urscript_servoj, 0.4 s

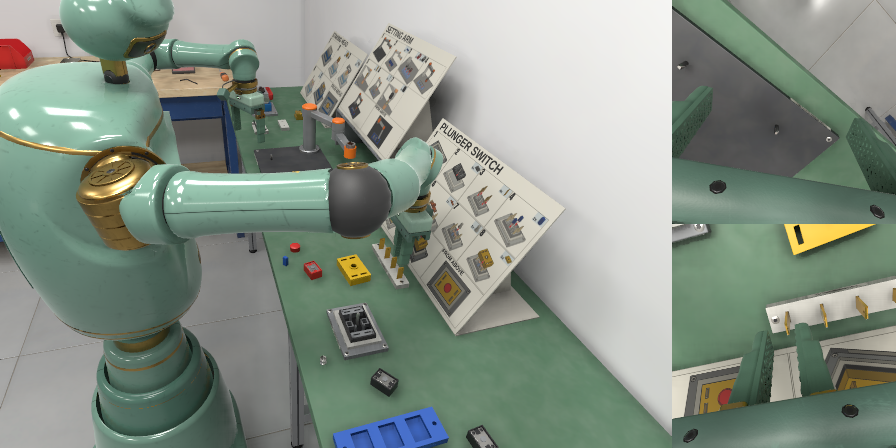R joints 110 35 -113 86 129 -91 79, 542 -208 979, -2 0 -100, 8 100 0, 19. L joints 132 87 -120 125 -123 113 -158, 358 401 1026, 1 0 -100, -38 93 0, 110. Torso joints 328. Base. Camera 130 -827 1537, 32 77 -56, 93 -36 4
servoj([1.9142, 0.6026, -1.9665, 1.4976, 2.2528, -1.5820, 1.3836]) # right
rq_move(210) # right
servoj([2.3031, 1.5168, -2.0927, 2.1750, -2.1521, 1.9691, -2.7509]) # left
rq_move(0) # left
set_torso([0.328])
set_base([0.000, 0.000, 0.0000])

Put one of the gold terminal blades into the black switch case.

servoj([1.8853, 0.5820, -1.9613, 1.4648, 2.2262, -1.5586, 1.3683]) # right
servoj([2.3030, 1.5174, -2.0927, 2.1746, -2.1511, 1.9685, -2.7515]) # left
set_base([0.000, 0.000, 0.0003])
